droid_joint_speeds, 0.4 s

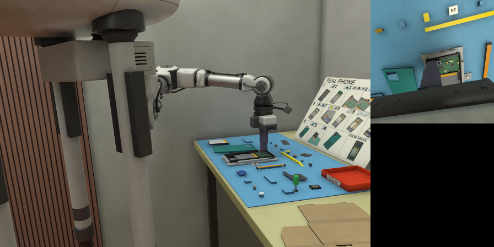R joints -39 101 93 111 -99 -83 -35, 685 -135 32, 0 0 -100, -59 -80 0, 0. Torso joints 600. Base. Camera -228 -652 346, 69 69 -20, 70 -72 -6

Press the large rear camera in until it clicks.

[0.02, -0.05, 0.07, -0.01, 0.07, 0.04, 0.00, 1.00, 0.000, 0.000, 0.000, 0.000]
